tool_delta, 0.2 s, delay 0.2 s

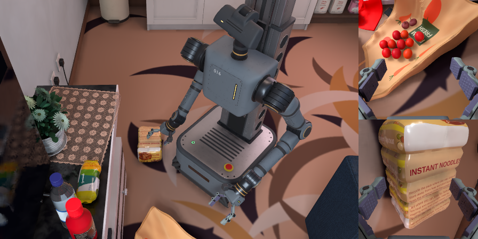R -82 1593 1290, -56 83 -6, -83 -56 -5, 106. L 211 1428 743, -66 61 -44, -36 26 90, 106. Camera 1682, 3 74 68, 100 -3 0

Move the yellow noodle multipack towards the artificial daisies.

R488485536500497500501 L500500500
